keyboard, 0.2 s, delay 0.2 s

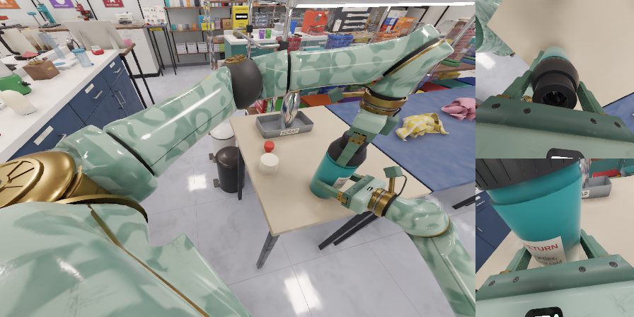R 289 403 304, -50 32 80, 85 -1 53, 85. L 289 286 304, 0 100 0, 63 0 78, 85. Base. Camera 468, 0 72 69, 100 0 0

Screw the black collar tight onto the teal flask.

R> x10 L> e24 x10
